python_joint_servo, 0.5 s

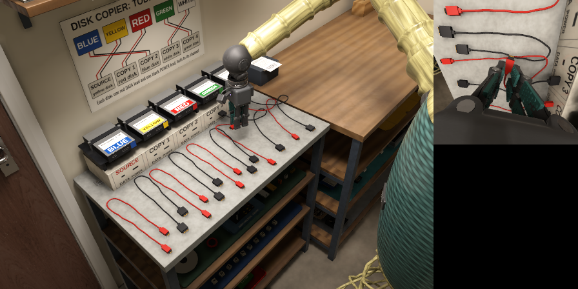R joints 128 57 41 117 -79 -68 3, 647 -334 84, 1 0 -100, 71 -70 0, 14. Torso joints 579. Camera 310 626 861, 31 -69 -65, -93 -35 -7
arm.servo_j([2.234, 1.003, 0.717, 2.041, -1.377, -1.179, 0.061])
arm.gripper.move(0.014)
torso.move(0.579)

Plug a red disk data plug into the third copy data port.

arm.servo_j([2.217, 0.926, 0.663, 1.911, -1.314, -1.108, 0.919])
arm.gripper.move(0.000)
